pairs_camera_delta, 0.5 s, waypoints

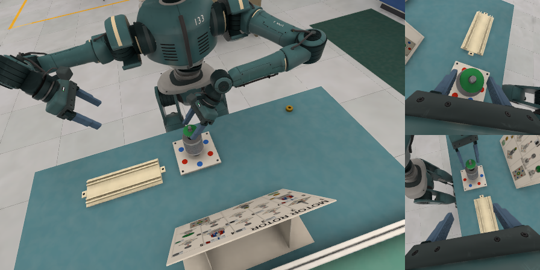R -318 -65 649, 58 38 72, 29 74 -61, 91. L -45 -22 793, -50 71 50, -41 -70 59, 68. Base. Camera 1591, -11 -60 -79

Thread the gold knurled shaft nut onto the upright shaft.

R: position x=+0 y=+0 z=+0 rotation rx=+0.0 ry=-0.1 rz=-0.1 | L: position x=+163 y=-63 z=+44 rotation rx=+4.4 ry=+12.2 rz=-2.0 grip=-17 | base forward=+0 left=+0 turn_left=+0.0
